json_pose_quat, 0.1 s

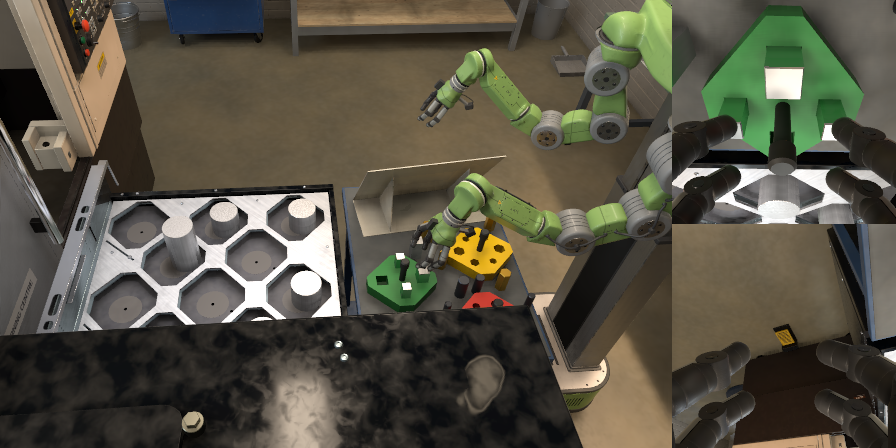R 510 -402 215, 48 -17 -86, 35 94 0, 41, tips 18 -28 146, 18 29 146, -18 28 146, -18 -28 146. L 615 137 142, 38 1 -92, 0 100 1, 59, tips 19 37 147, 18 -38 147, -18 -37 146, -18 37 146. Base. Camera 955 1074 1302, -7 -68 -73, -100 8 2
{"right": {"position": [0.510, -0.402, 0.215], "rotation": [0.259, 0.170, 0.950, -0.044], "gripper": 0.041, "thumb": [0.018, -0.028, 0.146], "index": [0.018, 0.029, 0.146], "middle": [-0.018, 0.028, 0.146], "ring": [-0.018, -0.028, 0.146]}, "left": {"position": [0.615, 0.137, 0.142], "rotation": [0.195, -0.001, 0.981, 0.005], "gripper": 0.059, "thumb": [0.019, 0.037, 0.147], "index": [0.018, -0.038, 0.147], "middle": [-0.018, -0.037, 0.146], "ring": [-0.018, 0.037, 0.146]}, "base": [0.000, 0.000, 0.000]}

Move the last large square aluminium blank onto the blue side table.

{"right": {"middle": [-0.018, 0.029, 0.146], "ring": [-0.018, -0.029, 0.146]}, "left": {"position": [0.617, 0.138, 0.105], "rotation": [0.194, -0.001, 0.981, 0.006], "gripper": 0.047, "thumb": [0.019, 0.032, 0.147], "index": [0.018, -0.031, 0.147], "middle": [-0.018, -0.032, 0.146], "ring": [-0.018, 0.032, 0.146]}}
